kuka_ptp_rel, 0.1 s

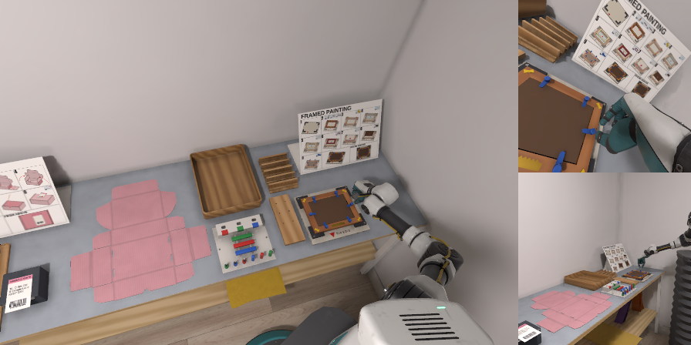R joints -13 57 76 45 -36 31, 358 -645 81, 1 5 -100, 84 -53 -2, 5, tips 15 32 124, 16 59 126, 7 44 71, -9 40 62, -21 39 56. Torso joints 450. Base. Camera 126 200 1292, 40 -41 -82, -65 -76 6

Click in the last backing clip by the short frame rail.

PTP_REL {A1 -0.43, A2 -0.61, A3 0.34, A4 -2.79, A5 0.39, A6 2.47}
GRIP(15.7)
SET_index({index_x 0.4, index_y -3.3, index_z -2.0})
SET_middle({middle_x 0.0, middle_y 0.9, middle_z -1.4})
SET_ring({ring_x -0.9, ring_y 1.1, ring_z -1.0})
